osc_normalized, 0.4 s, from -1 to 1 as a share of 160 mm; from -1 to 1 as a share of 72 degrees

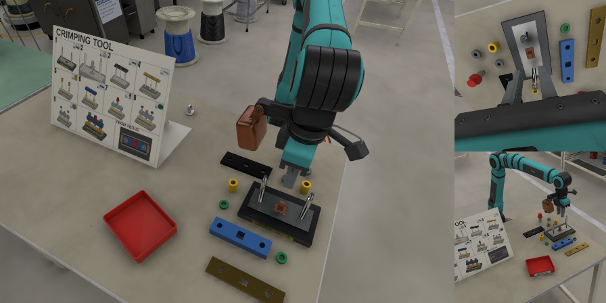R 738 191 152, 0 0 -100, 100 5 0, 28. Base. Camera 1091 219 564, -61 -31 -73, -48 88 3

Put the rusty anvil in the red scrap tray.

[-0.001, 0.004, -0.126, 0.000, 0.000, 0.000, 0.50, 0.000, 0.000, 0.000]
